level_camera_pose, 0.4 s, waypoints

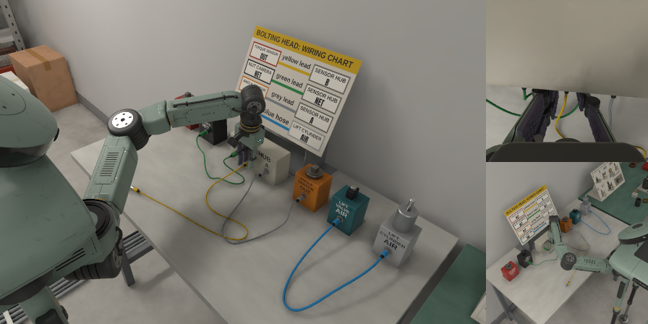R 17 741 942, -6 99 11, 70 12 -70, 26. Base. Camera 801, 0 62 78, 100 -1 0
R504685486494599511570512430026 B500500500

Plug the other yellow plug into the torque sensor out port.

R492675481500598518584509447026 B499500500
